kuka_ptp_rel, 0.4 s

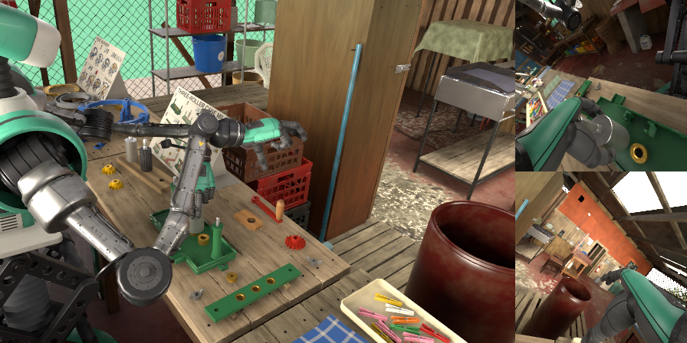R joints 31 55 -10 127 13 -74 47, 553 -332 383, 61 -19 -77, 74 -21 64, 96, tips 15 -12 123, 24 105 124, 6 106 125, -10 40 66, -21 39 60. L joints 62 5 -61 67 85 -84 -68, 446 -98 116, -1 1 -100, 49 87 0, 59, tips 16 -11 124, 24 -85 125, 6 -83 125, -10 -43 56, -22 -41 52. Torso joints 308. Base. Camera -82 -997 840, 56 66 -49, 79 -61 8

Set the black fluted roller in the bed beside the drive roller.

L: PTP_REL {A1 0.40, A2 0.09, A3 0.27, A4 0.48, A5 0.18, A6 -0.48, A7 0.55}
L: GRIP(66.7)
L: SET_thumb({thumb_x -0.7, thumb_y -1.0, thumb_z 0.5})
L: SET_index({index_x 0.0, index_y 1.2, index_z 0.1})
L: SET_middle({middle_x 0.0, middle_y 0.6, middle_z 0.1})
L: SET_ring({ring_x 0.1, ring_y 2.2, ring_z 7.7})
L: SET_little({little_x 0.7, little_y 1.0, little_z 4.5})
